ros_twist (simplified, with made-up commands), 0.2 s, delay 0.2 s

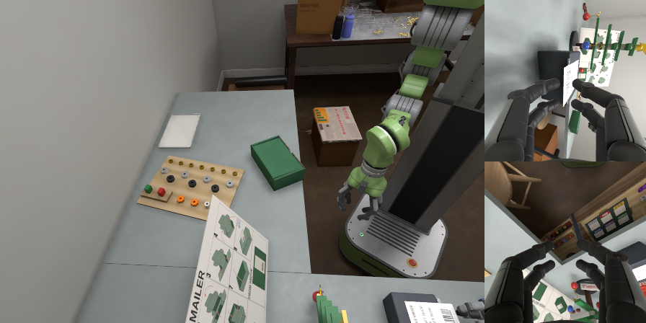R 494 -172 154, 17 0 -98, 1 100 0, 35, tips 18 -25 147, 18 25 147, -18 25 147, -18 -25 147. L 584 162 83, 54 -77 -34, 20 -28 94, 18, tips 19 18 145, 18 -16 145, -18 -16 145, -18 18 145. Base. Camera 1007 -117 852, -49 -48 -73, -63 77 -8

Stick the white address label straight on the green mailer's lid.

right_twist: {linear: {x: 0.000, y: 0.000, z: 0.000}, angular: {x: 0.00, y: 0.00, z: 0.00}}
right_gripper: {position: 0.034}
right_thumb: {thumb_x: 0.000, thumb_y: 0.000, thumb_z: 0.000}
right_index: {index_x: 0.000, index_y: 0.000, index_z: 0.000}
right_middle: {middle_x: 0.000, middle_y: 0.000, middle_z: 0.000}
right_ring: {ring_x: 0.000, ring_y: 0.000, ring_z: 0.000}
left_twist: {linear: {x: 0.004, y: -0.004, z: -0.002}, angular: {x: 0.00, y: 0.00, z: 0.00}}
left_gripper: {position: 0.027}
left_thumb: {thumb_x: 0.000, thumb_y: 0.000, thumb_z: 0.000}
left_index: {index_x: 0.000, index_y: 0.000, index_z: 0.000}
left_middle: {middle_x: 0.000, middle_y: 0.000, middle_z: 0.000}
left_ring: {ring_x: 0.000, ring_y: 0.000, ring_z: 0.000}
cmd_vel: {linear: {x: 0.000, y: 0.000}, angular: {z: 0.00}}
